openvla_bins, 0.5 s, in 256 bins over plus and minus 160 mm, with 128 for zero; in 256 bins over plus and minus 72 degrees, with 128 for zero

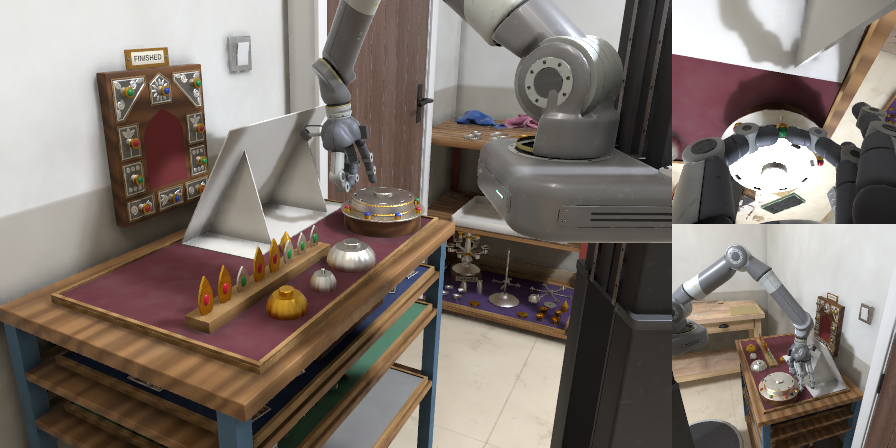R 31 -88 1422, 13 93 34, 35 -37 86, 8, tips 0 -18 158, 30 95 176, 0 13 160, -30 95 176. Base. Camera 486, 0 -94 -34

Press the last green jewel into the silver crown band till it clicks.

128 143 134 128 128 128 0 128 128 128 128 128 128 128 128 128 128 128 128 128 128 128
